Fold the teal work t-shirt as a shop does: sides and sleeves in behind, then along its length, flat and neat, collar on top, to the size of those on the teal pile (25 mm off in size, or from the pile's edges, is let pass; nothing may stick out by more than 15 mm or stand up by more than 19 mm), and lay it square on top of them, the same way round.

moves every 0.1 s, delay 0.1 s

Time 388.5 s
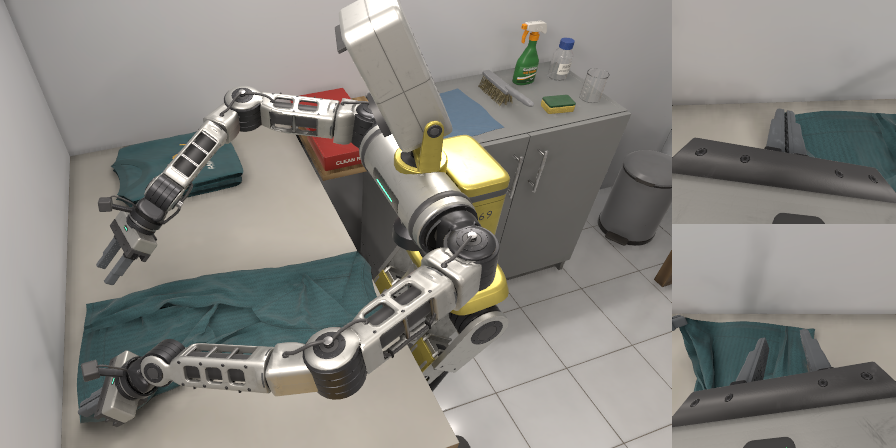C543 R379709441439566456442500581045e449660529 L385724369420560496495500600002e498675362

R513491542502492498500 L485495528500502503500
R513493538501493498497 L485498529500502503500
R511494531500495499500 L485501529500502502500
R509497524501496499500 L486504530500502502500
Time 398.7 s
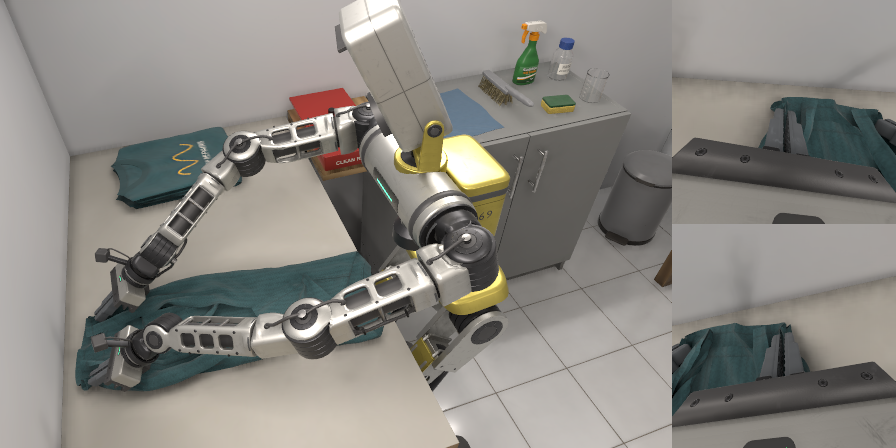C543 R367741431431565469463504593005e448679500 L377741392422562493489497599005e489690385

L500501500500500499490
hold
hold
R501498501503498502500 L500498499497502500500
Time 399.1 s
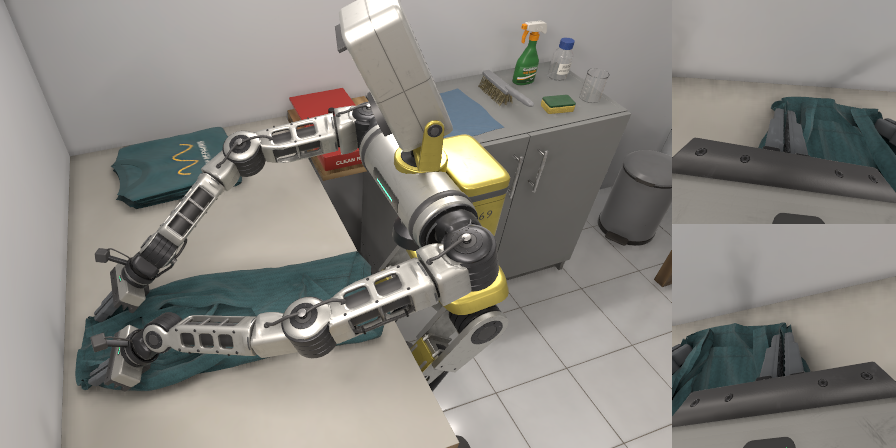C543 R367741431431565469463504593005e448679500 L377741392422562493489497599004e489690386

R501494502506496503500 L501495499494505499500
R503489503504496503500 L503489499496505500500
R505484503500496503500 L505484500499505502500
R506480505497494504500 L507480500501507503500
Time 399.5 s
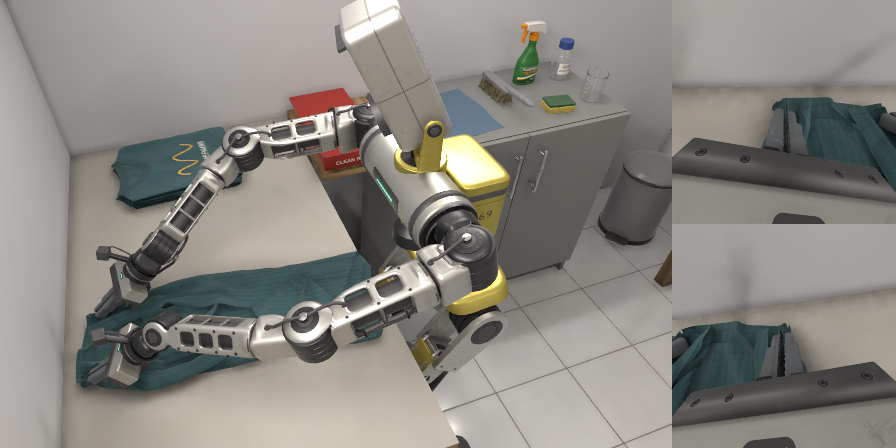C543 R368736432429563468457497590005e447676504 L378737392421561495496502600004e490688380

R508477505496492504500 L508477501501509504500
R509476505496491504500 L509475501501511505500
R510476505496490505500 L510476502501512505500
R511476506496488505500e501488528 L511477502501512505500
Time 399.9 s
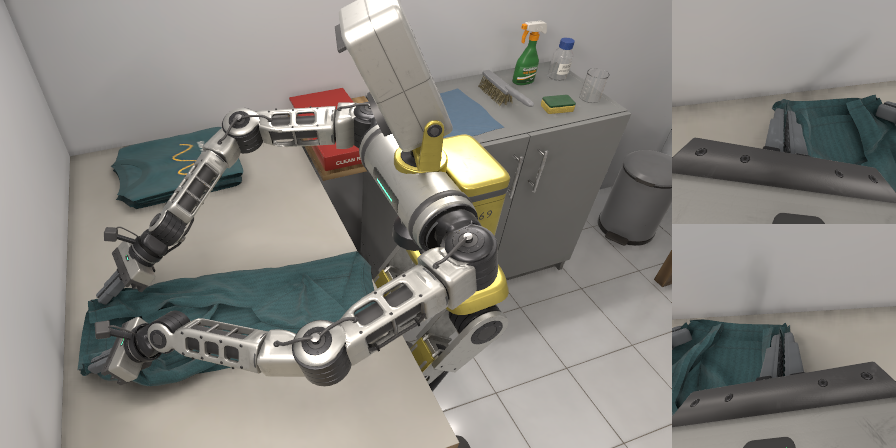C543 R372726434430556456446499584005e446672517 L382726392418556509511501599004e496685367

R511477505496487505500e502488526 L512477502502512506500
R510480505496488504500e503491524 L511479502502512506500
R509483504496490503500e504493519 L509483502501511505500
R506488503497493503500e503495513 L506488502501508503500
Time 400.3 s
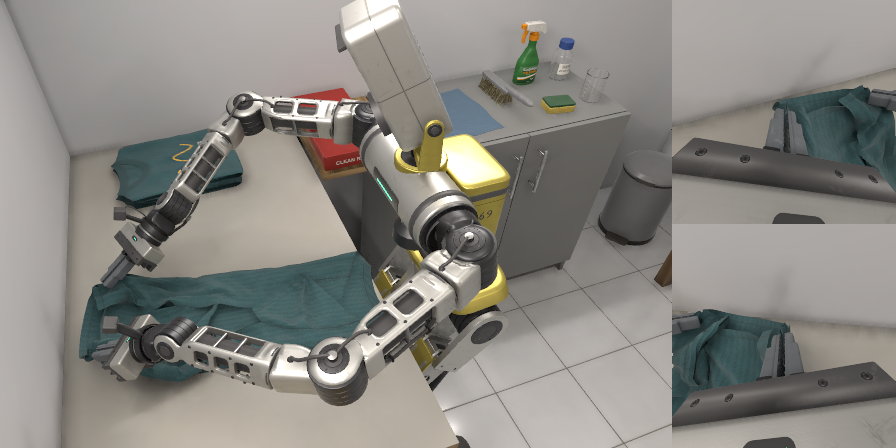C543 R377717437436549441432500573005e448667527 L387717393416548524528500596004e502681359

R504494501499495502500 L504493501501505502500
hold
hold
R500500501
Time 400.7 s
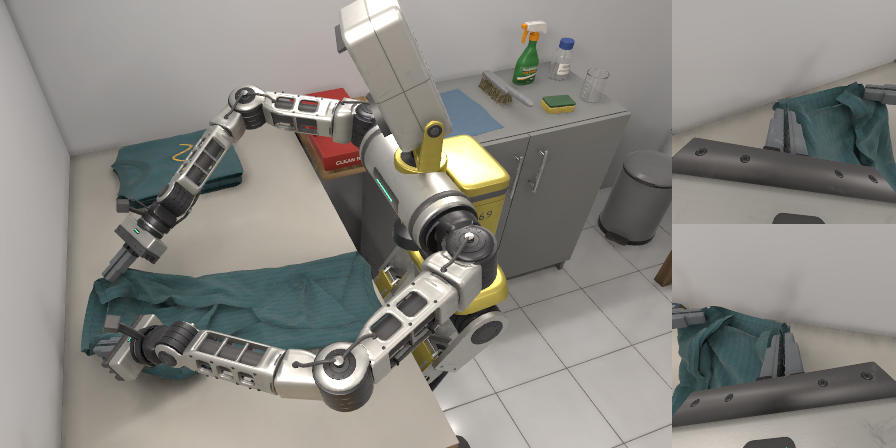C543 R378715437438547437429500570005e448666529 L388715393416547528532500595004e503682357

hold
R500500500
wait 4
R502498500499499500500 L502497501500501500500
R504495501499498501500 L504494501500503501500
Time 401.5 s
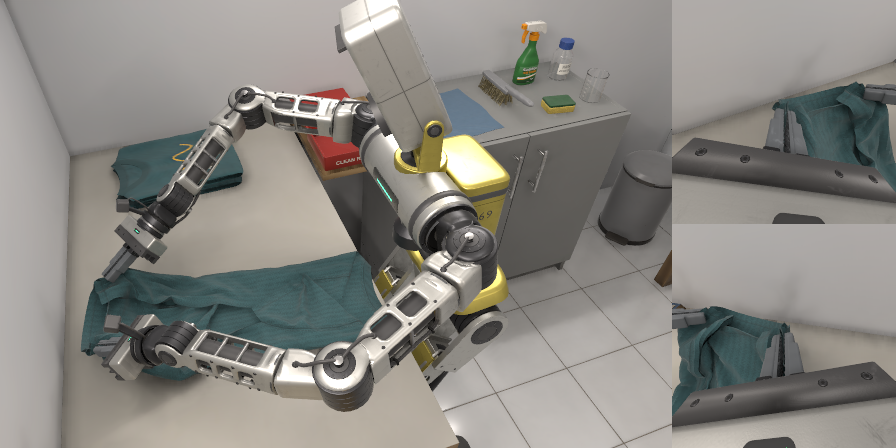C543 R378715437438547437429500570005e449666530 L388715393416547528532500595004e503681357

R506490502498496502500 L506489502501505503500
R509484503497494503500 L509485502502506504500
R514479504496491503500 L514480504502509505500
R517475505495489504500 L517476505502511506500
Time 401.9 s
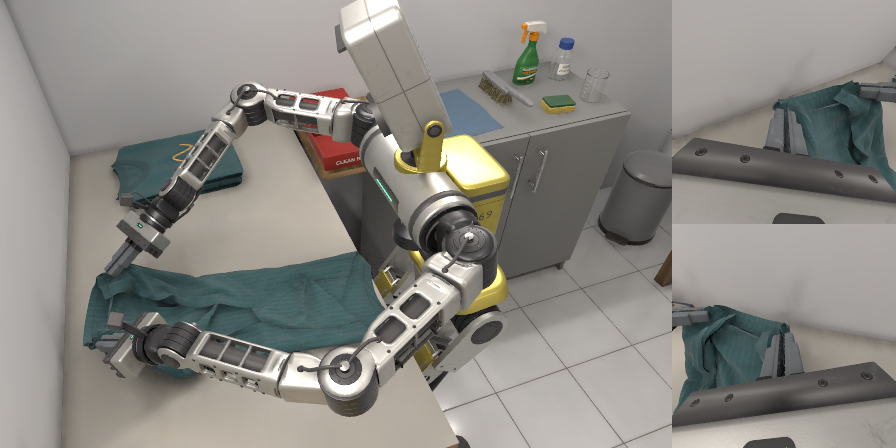C543 R381709438441542431424500565005e450664535 L391710394417542535539500592004e507682353

R520473505494489504500 L519473506503512506500
R521472505493488504500 L520472506504513506500
R522472505493487504500 L521471506504513507500
R522473506493487504500 L522472506505514507500
